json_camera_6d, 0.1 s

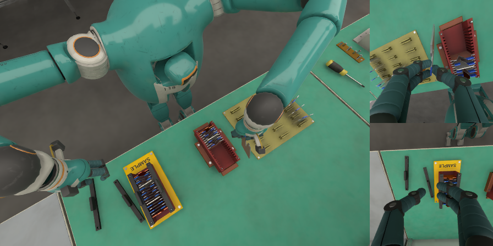R -253 153 460, 2 36 93, 85 -50 17, 21, tips 0 -20 145, 12 18 147, -12 18 147. L 210 42 577, 16 31 94, -98 17 11, 0, tips 0 7 144, 12 -6 146, -12 -6 146. Base. Camera 713, -3 -36 -93
{"right": {"position": [-0.253, 0.153, 0.460], "rotation": [-0.526, -0.790, 0.315, 0.850, -0.499, 0.169], "gripper": 0.021, "thumb": [0.000, -0.020, 0.145], "index": [0.012, 0.018, 0.147], "middle": [-0.012, 0.018, 0.147]}, "left": {"position": [0.210, 0.042, 0.577], "rotation": [0.124, 0.935, -0.331, -0.979, 0.170, 0.115], "gripper": 0.000, "thumb": [0.000, 0.007, 0.144], "index": [0.012, -0.006, 0.146], "middle": [-0.012, -0.006, 0.146]}, "base": [0.000, 0.000, 0.000]}

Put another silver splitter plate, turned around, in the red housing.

{"right": {"position": [-0.253, 0.153, 0.460], "rotation": [-0.526, -0.790, 0.315, 0.850, -0.500, 0.168], "gripper": 0.022, "thumb": [0.000, -0.020, 0.145], "index": [0.012, 0.019, 0.146], "middle": [-0.012, 0.019, 0.146]}, "left": {"position": [0.183, 0.045, 0.578], "rotation": [-0.286, 0.951, -0.116, -0.897, -0.223, 0.381], "gripper": 0.000, "thumb": [0.000, -0.014, 0.132], "index": [0.012, 0.011, 0.137], "middle": [-0.012, 0.011, 0.137]}, "base": [0.000, 0.000, 0.000]}
